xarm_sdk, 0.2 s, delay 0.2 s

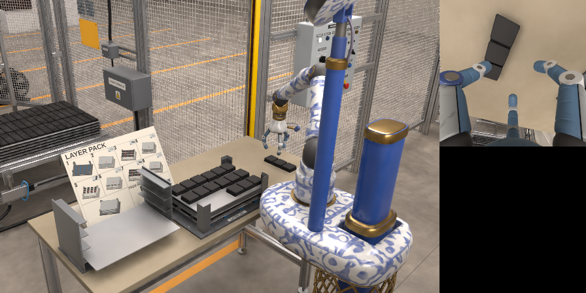R 489 -302 888, 0 1 -100, 9 100 1, 79, tips 0 -47 146, 41 23 147, -41 24 147. Base. Camera -696 1166 1773, 66 -62 -43, -68 -74 1
arm.set_servo_cartesian([489.4, -302.4, 888.2, 179.2, 0.1, 174.8])
arm.set_gripper_position(470)
arm.move_thumb(0.0, -47.4, 146.2)
arm.move_index(40.9, 23.3, 146.7)
arm.move_middle(-40.9, 23.9, 146.8)
base.move(0.0, 0.0, 0.0)

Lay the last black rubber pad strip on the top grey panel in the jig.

arm.set_servo_cartesian([492.5, -332.7, 845.7, 179.7, 0.5, 180.4])
arm.set_gripper_position(471)
arm.move_thumb(0.0, -47.2, 146.2)
arm.move_index(40.8, 23.2, 146.8)
arm.move_middle(-40.8, 23.9, 146.9)
base.move(0.0, -0.1, 0.0)
